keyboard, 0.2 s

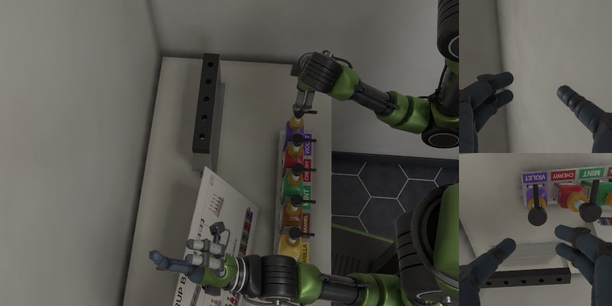R 170 1225 724, -10 100 1, -6 0 -100, 44, tips 0 -31 146, 12 30 147, -12 30 147. L -96 812 197, -47 -88 1, -88 47 3, 50, tips 0 34 146, 12 -33 147, -12 -33 147. Base. Camera 1548, -1 91 41, 100 1 0

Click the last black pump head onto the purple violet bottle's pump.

R> a15 r29 w7 i1 e1 j5
